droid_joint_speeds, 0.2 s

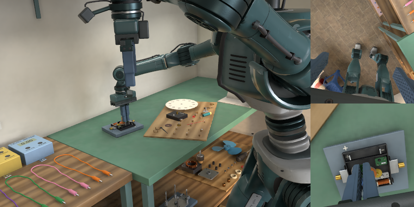R joints 50 61 -58 65 77 -80 -129, 470 -507 56, -3 3 -100, 79 62 0, 5. L joints 126 38 -98 105 -59 97 -114, 392 140 410, 0 0 -100, 0 -100 0, 110. Torso joints 448. Base. Camera 352 837 571, -1 -95 -32, -100 3 -5

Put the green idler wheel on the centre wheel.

[-0.02, 0.00, 0.00, 0.01, 0.00, 0.01, 0.01, 0.94, 0.00, 0.00, 0.00, 0.00, 0.00, 0.00, 0.00, 0.00, 0.000, 0.000, 0.000, 0.00]
